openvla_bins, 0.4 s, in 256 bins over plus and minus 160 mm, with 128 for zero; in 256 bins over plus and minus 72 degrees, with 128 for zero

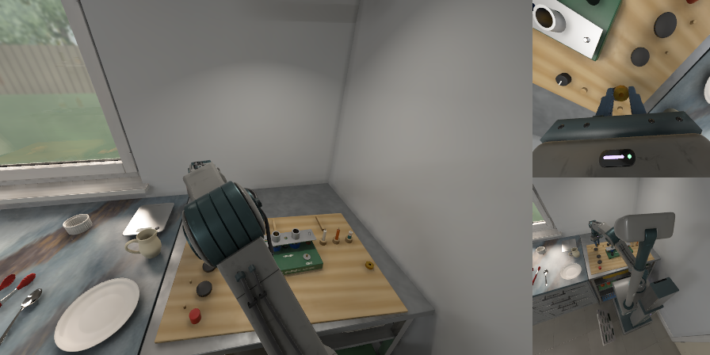R -194 180 713, -1 87 49, -71 34 -62, 26. Base. Camera 1539, 0 -88 -48

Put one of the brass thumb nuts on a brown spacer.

218 122 131 128 61 91 38 128 128 128
